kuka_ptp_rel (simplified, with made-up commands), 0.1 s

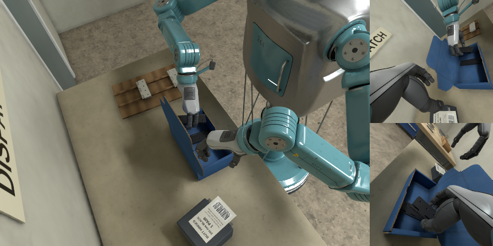R joints 75 26 -78 112 54 -66 16, 445 12 103, 9 -8 -99, 41 91 -4, 34, tips 15 23 124, 21 71 125, 4 72 125. L joints 49 53 -20 122 74 -85 -6, 474 246 227, 13 3 -99, -65 76 -6, 53, tips 15 -13 124, 21 -80 126, 4 -81 125. Torso joints 282. Base. Camera 654 541 902, -19 -54 -82, -89 45 -9

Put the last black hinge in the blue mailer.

R: PTP_REL {A1 0.62, A2 -3.68, A3 -0.51, A4 -3.99, A5 1.92, A6 0.97, A7 -4.34}
R: GRIP(19.2)
L: GRIP(52.8)
